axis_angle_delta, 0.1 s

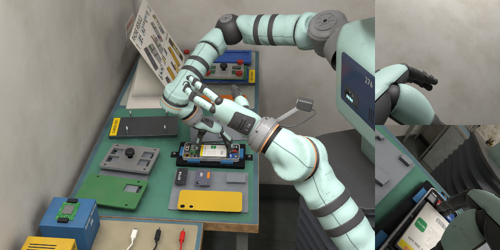R 383 -269 31, -2 -1 -100, -95 32 1, 79, tips 12 -5 105, 18 86 105, 4 86 106. L 483 127 452, 16 -97 17, -89 -22 -39, 81, tips 13 10 103, 18 -89 104, 3 -89 105. Base. Camera 684 901 872, -16 -83 -53, -98 22 -4

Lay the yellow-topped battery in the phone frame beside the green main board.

right position: 0.0 0.0 0.2; gripper: 8.1; thumb: 0.0 0.0 0.0; index: 0.0 0.1 0.0; middle: 0.0 0.2 0.0
left position: 0.0 0.0 0.0
base: 0.0 0.0 0.0
